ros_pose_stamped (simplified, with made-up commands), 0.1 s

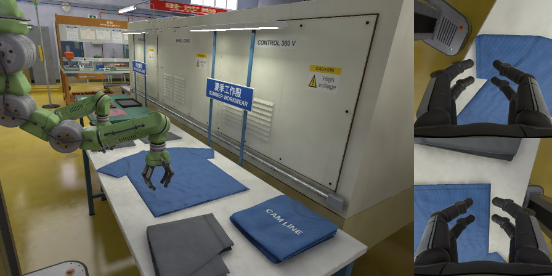R 498 -308 136, 0 0 -100, -100 -2 0, 34, tips 18 -25 147, 18 25 147, -18 25 147, -18 -25 147. L 385 158 136, 0 -1 -100, 84 54 0, 34, tips 18 25 147, 18 -25 147, -18 -25 147, -18 25 147. Base. Camera 166 -1199 667, 50 80 -33, 86 -51 5
right_pose: {position: {x: 0.4979, y: -0.3081, z: 0.1361}, orientation: {x: 0.714, y: -0.700, z: -0.001, w: 0.001}}
right_gripper: {position: 0.0337}
right_thumb: {thumb_x: 0.0184, thumb_y: -0.0251, thumb_z: 0.1467}
right_index: {index_x: 0.0184, index_y: 0.0246, index_z: 0.1467}
right_middle: {middle_x: -0.0184, middle_y: 0.0246, middle_z: 0.1467}
right_ring: {ring_x: -0.0184, ring_y: -0.0249, ring_z: 0.1466}
left_pose: {position: {x: 0.3845, y: 0.1577, z: 0.1358}, orientation: {x: 0.481, y: 0.877, z: -0.002, w: 0.002}}
left_gripper: {position: 0.0336}
left_thumb: {thumb_x: 0.0184, thumb_y: 0.0249, thumb_z: 0.1466}
left_index: {index_x: 0.0184, index_y: -0.0247, index_z: 0.1465}
left_middle: {middle_x: -0.0184, middle_y: -0.0247, middle_z: 0.1465}
left_ring: {ring_x: -0.0184, ring_y: 0.0247, ring_z: 0.1465}
base: {forward: 0.0000, left: 0.0000, turn_left: 0.000}

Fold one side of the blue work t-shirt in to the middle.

right_pose: {position: {x: 0.4979, y: -0.3086, z: 0.1274}, orientation: {x: 0.714, y: -0.700, z: -0.001, w: 0.001}}
right_gripper: {position: 0.0340}
right_thumb: {thumb_x: 0.0184, thumb_y: -0.0251, thumb_z: 0.1468}
right_index: {index_x: 0.0184, index_y: 0.0250, index_z: 0.1471}
right_middle: {middle_x: -0.0184, middle_y: 0.0250, middle_z: 0.1471}
right_ring: {ring_x: -0.0184, ring_y: -0.0250, ring_z: 0.1471}
left_pose: {position: {x: 0.3843, y: 0.1581, z: 0.1274}, orientation: {x: 0.481, y: 0.877, z: -0.002, w: 0.001}}
left_gripper: {position: 0.0339}
left_thumb: {thumb_x: 0.0184, thumb_y: 0.0249, thumb_z: 0.1467}
left_index: {index_x: 0.0184, index_y: -0.0250, index_z: 0.1469}
left_middle: {middle_x: -0.0184, middle_y: -0.0250, middle_z: 0.1469}
left_ring: {ring_x: -0.0184, ring_y: 0.0250, ring_z: 0.1469}
